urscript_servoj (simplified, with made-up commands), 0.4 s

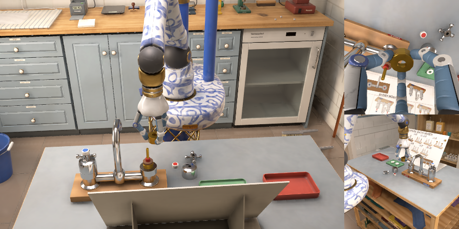R joints 27 20 16 106 -7 54 -88, 480 -102 989, 2 0 -100, 17 99 0, 34, tips 0 -24 145, 22 12 146, -22 12 145. Torso joints 531. Base. Camera 1412 -102 1616, -86 5 -51, 6 100 -1
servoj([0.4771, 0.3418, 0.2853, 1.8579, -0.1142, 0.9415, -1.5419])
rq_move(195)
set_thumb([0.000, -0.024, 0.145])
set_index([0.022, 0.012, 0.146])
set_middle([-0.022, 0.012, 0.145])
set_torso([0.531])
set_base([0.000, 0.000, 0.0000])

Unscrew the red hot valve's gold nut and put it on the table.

servoj([0.4240, 0.3204, 0.2336, 2.1603, -0.1139, 0.6639, -1.2809])
rq_move(221)
set_thumb([0.000, -0.003, 0.134])
set_index([-0.006, -0.004, 0.129])
set_middle([0.005, -0.003, 0.129])
set_base([0.000, 0.000, -0.0002])
